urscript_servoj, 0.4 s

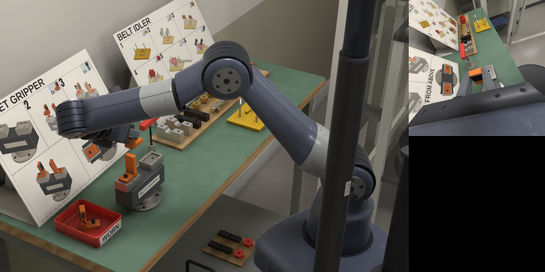R joints -56 52 53 -47 104 -59, 467 320 1088, 35 -74 -57, -90 -43 0, 24. Torso joints 530. Base. Camera -770 936 1934, 70 -47 -53, -56 -83 1
servoj([-0.9730, 0.9033, 0.9331, -0.8161, 1.8230, -1.0357])
rq_move(199)
set_torso([0.530])
set_base([0.000, 0.000, 0.0000])

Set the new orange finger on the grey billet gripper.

servoj([-0.9760, 0.9317, 0.9546, -0.8052, 1.7884, -1.0002])
rq_move(254)
set_base([0.000, 0.000, 0.0001])
